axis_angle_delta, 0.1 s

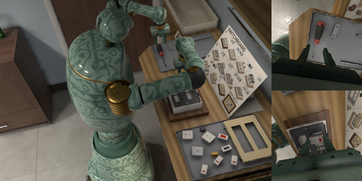R 455 44 124, 1 0 -100, 100 -4 1, 44. L 409 369 110, 0 0 -100, 100 -2 0, 44. Base. Camera 85 -1005 1242, 6 67 -74, 97 -21 -11

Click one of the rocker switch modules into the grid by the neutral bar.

right position: 0.0 -0.1 -0.5; rotation: -0.18 0.98 0.00 0.7; gripper: 3.4
left position: 0.0 0.0 0.0
base: 0.0 0.0 0.0
